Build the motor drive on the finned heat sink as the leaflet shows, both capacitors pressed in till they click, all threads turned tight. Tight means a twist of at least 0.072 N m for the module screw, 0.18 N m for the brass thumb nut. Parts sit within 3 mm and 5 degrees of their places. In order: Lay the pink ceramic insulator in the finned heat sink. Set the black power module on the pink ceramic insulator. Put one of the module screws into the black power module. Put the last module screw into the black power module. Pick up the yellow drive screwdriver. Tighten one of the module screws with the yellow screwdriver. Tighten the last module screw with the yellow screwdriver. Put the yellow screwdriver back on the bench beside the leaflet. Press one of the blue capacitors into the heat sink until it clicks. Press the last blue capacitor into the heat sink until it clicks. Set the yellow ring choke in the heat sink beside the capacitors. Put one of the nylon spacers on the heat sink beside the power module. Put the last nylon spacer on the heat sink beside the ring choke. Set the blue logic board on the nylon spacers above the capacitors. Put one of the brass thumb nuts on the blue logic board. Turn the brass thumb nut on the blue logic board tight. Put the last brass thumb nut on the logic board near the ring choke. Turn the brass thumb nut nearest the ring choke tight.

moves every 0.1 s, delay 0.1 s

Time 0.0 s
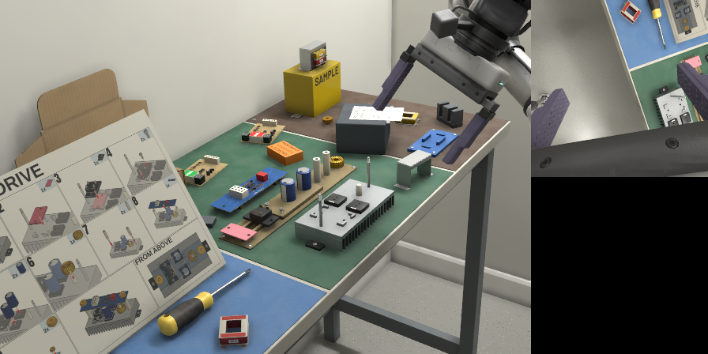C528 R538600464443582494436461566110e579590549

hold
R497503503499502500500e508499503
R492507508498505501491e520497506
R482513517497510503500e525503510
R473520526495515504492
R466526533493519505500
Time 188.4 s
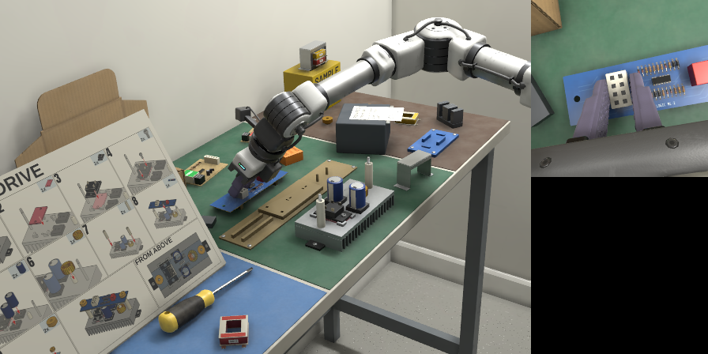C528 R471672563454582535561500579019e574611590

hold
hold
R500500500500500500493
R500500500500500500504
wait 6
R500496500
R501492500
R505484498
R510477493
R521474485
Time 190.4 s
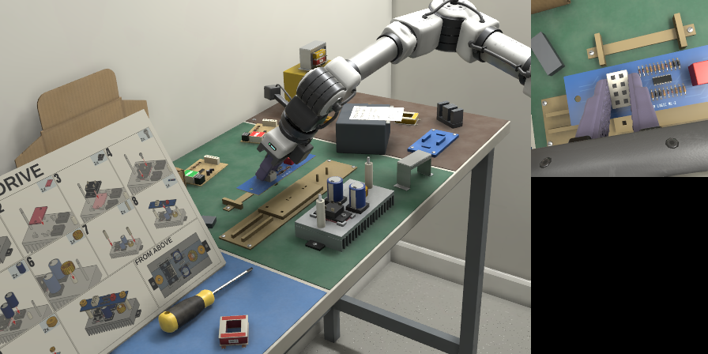C528 R488657552454582535561501579019e581601592

R545483469
R544484470
R541487472
R536491476
R524496483
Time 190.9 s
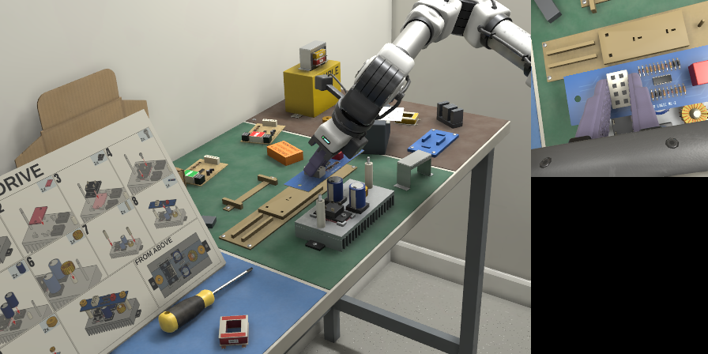C528 R510648537453581535561501579019e585593592

R513501491
R505502496
hold
hold
R500500500
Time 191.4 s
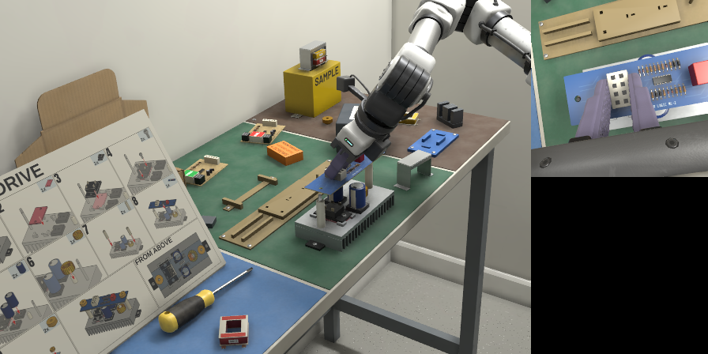C528 R517648532454582535561501579019e585591592

hold
R499502500
R499504499
R499507498
R499508498
R499507499
R500505500
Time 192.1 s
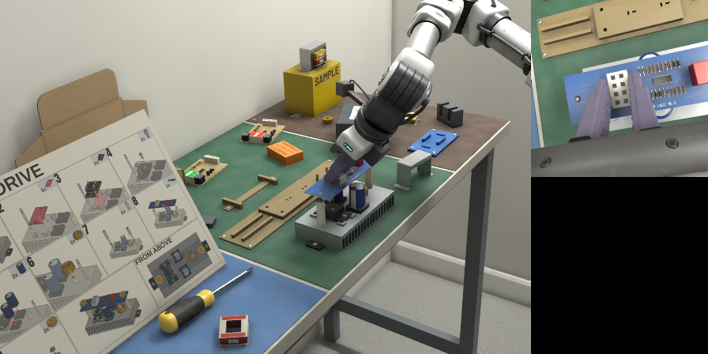C528 R517650531454582535561501579019e584592591

hold
hold
R500500500
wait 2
R500500500
R500501500
R500503500
R500504500
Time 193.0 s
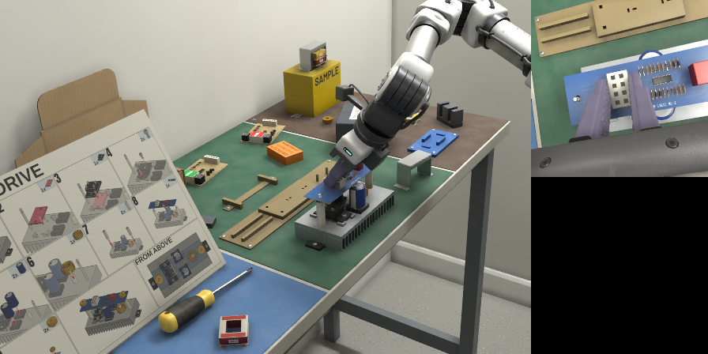C528 R516652531454582535561501579019e583593591

R500504500
R500503500
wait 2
R500501500500500500510
R500501500500500500508
hold
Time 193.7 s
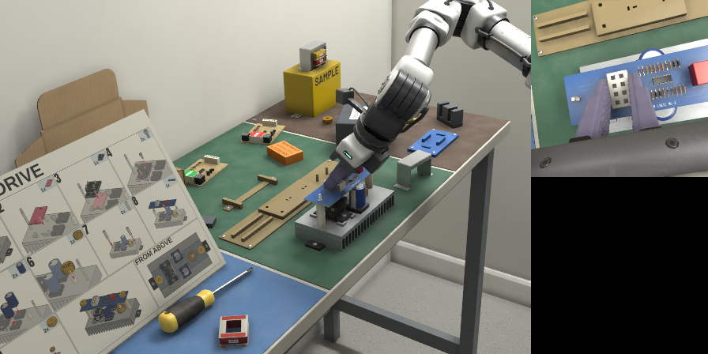C528 R516653531454582535561501579019e583594591

hold
hold
hold
R500498500
R500495500
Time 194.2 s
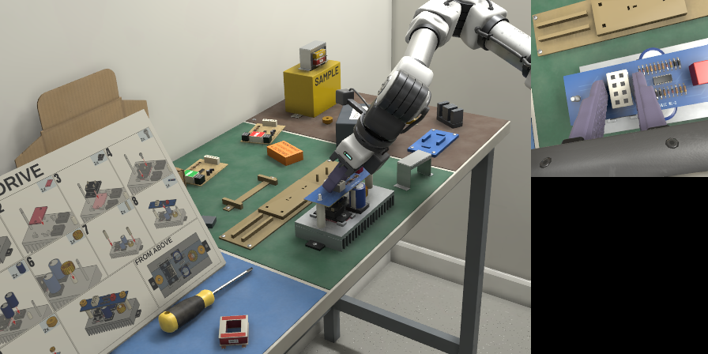C528 R516653531454582535561501579027e583594591

R500488500
R500479500
R500476500
R500479500
R500486500504492497500
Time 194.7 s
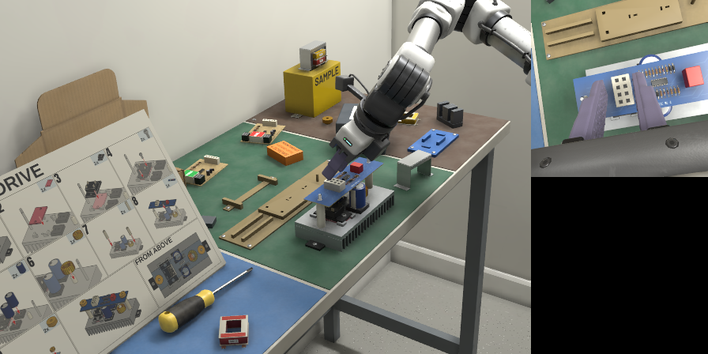C528 R516646531454582535561501579027e585591591

R500493500512478491500e498507502
R500499500518467486500e497508501
R499501500521463484500
R500500500521463485500
R501500500521463485500e500500500
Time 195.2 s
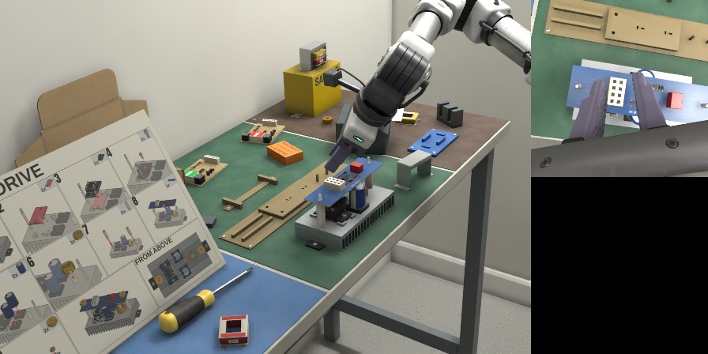C528 R516642531454582534531479593027e585590591

R500500500521463485500e497509502
R500501500521463484500
R500500504516471488500
R501500511
R501501523499497499500
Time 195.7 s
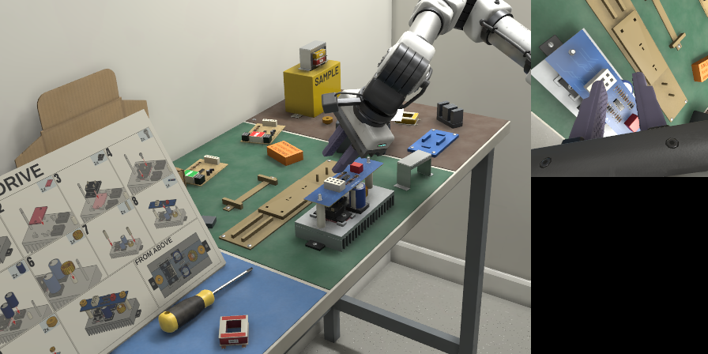C528 R516642532454582534459446573027e586590591

R502502537494502501500e534519526
R503502547492504502503
R503502552491504503500
R502502554491504503504
R502502555491504502500
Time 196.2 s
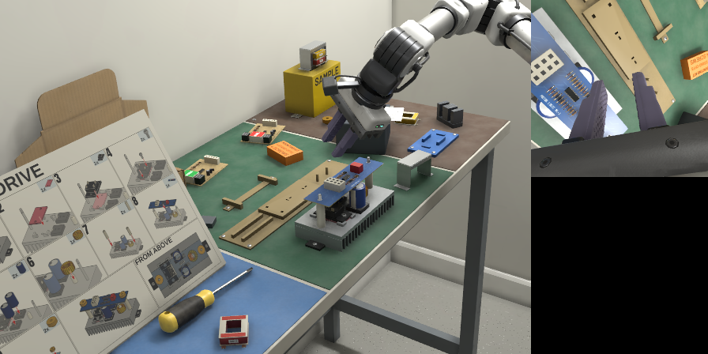C528 R518643551453584527460452578027e604599603

R503501554491504502500
R503501554492504503500
R503501554492504503503
R502502554492504502500
R502502554491504502500
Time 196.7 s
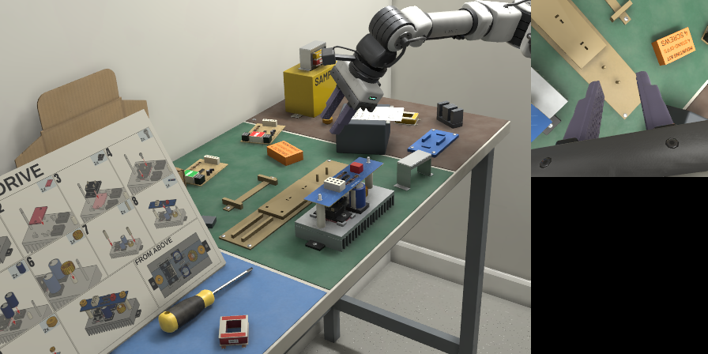C528 R519644579451585518467463587034e626611610

R503501554491504503500
R503501554492504503503e519522501
R503501554492504502500
R502501554492504502500
R502501554492504503500
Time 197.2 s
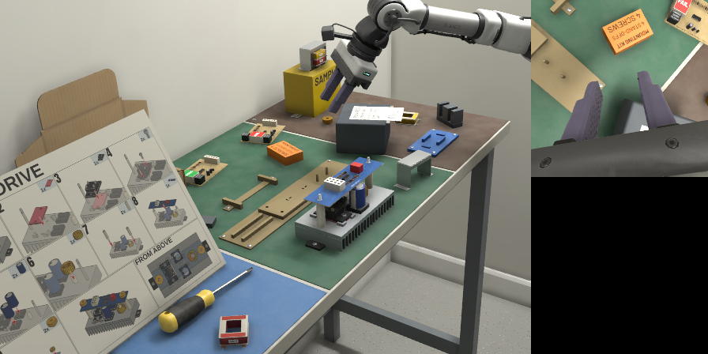C528 R521645607448585507475476594037e637621611

R502501555492504503503
R503501555492504503500
R503500554492504502500
R502500554492504502500
R502504549492504502500
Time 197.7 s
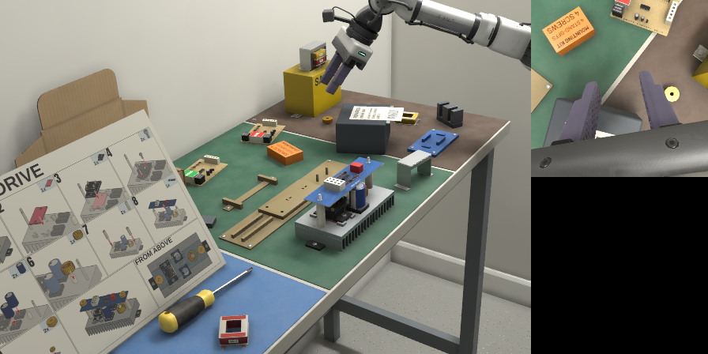C528 R522646632445583499481489598040e636626611

R502511541494504502500
R501520529496503502503
R500530516
R500538505e500524499
R500539501
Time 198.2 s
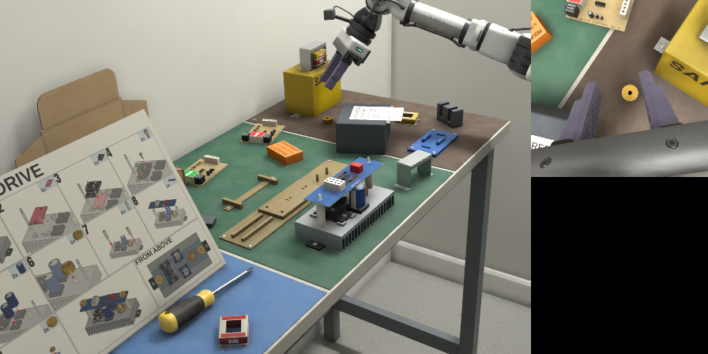C528 R523652653442581492487500599040e630629611

R500533500
R500522500
R500513500
R500506500
hold
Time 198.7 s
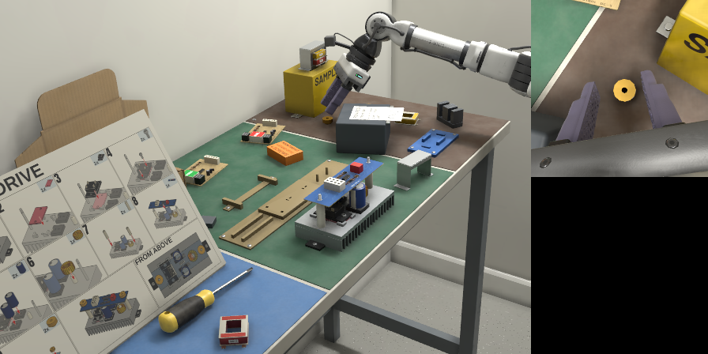C528 R523668653442581493487500599043e631638610

hold
R500502500
R500504501
R500508501
R499510501
R499512501
